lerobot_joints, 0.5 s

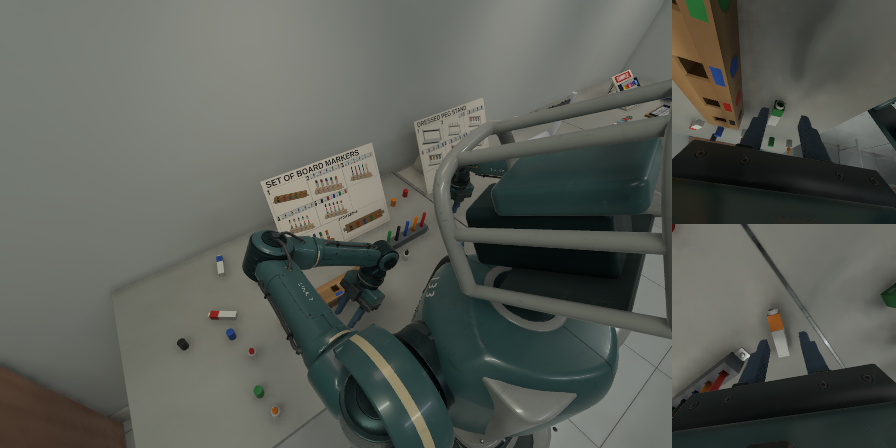R joints 90 70 -108 84 -88 72 -143, 455 -469 54, 1 0 -100, -40 -92 0, 42. L joints 91 6 -117 108 94 -98 18, 304 94 55, -6 57 -82, -99 -11 0, 42. Torso joints 386. Base. Camera -17 331 811, 59 -38 -71, -54 -84 0
{"right_j1.pos": 89.8, "right_j2.pos": 70.5, "right_j3.pos": -108.1, "right_j4.pos": 84.1, "right_j5.pos": -88.3, "right_j6.pos": 71.6, "right_j7.pos": -143.0, "right_grip.pos": 38, "left_j1.pos": 90.9, "left_j2.pos": 5.8, "left_j3.pos": -116.6, "left_j4.pos": 107.5, "left_j5.pos": 93.6, "left_j6.pos": -97.6, "left_j7.pos": 18.0, "left_grip.pos": 38, "t1.pos": 386.1, "forward.pos": 0.0, "left.pos": 0.0, "turn_left.pos": 0.0}

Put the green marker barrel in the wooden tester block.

{"right_j1.pos": 89.7, "right_j2.pos": 70.4, "right_j3.pos": -108.1, "right_j4.pos": 83.9, "right_j5.pos": -88.2, "right_j6.pos": 71.5, "right_j7.pos": -143.1, "right_grip.pos": 38, "left_j1.pos": 94.2, "left_j2.pos": 12.7, "left_j3.pos": -120.6, "left_j4.pos": 115.8, "left_j5.pos": 89.6, "left_j6.pos": -95.6, "left_j7.pos": 14.1, "left_grip.pos": 38, "t1.pos": 386.3, "forward.pos": -0.1, "left.pos": 0.0, "turn_left.pos": 0.0}
